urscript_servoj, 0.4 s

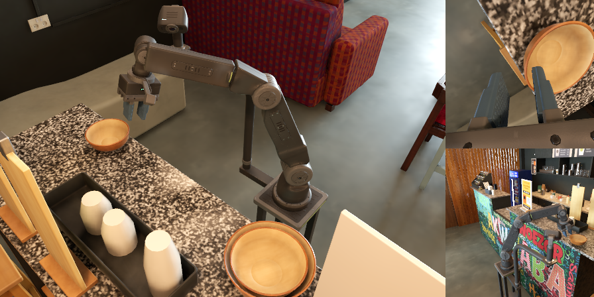R joints 42 18 55 9 90 -116, 339 -336 91, 31 -8 -95, 92 -24 32, 29. Camera 797 400 705, -55 -50 -67, -67 74 0
servoj([0.7393, 0.3099, 0.9666, 0.1551, 1.5753, -2.0289])
rq_move(176)

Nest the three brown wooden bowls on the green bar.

servoj([0.7805, 0.3783, 0.8683, 0.1642, 1.6074, -2.0613])
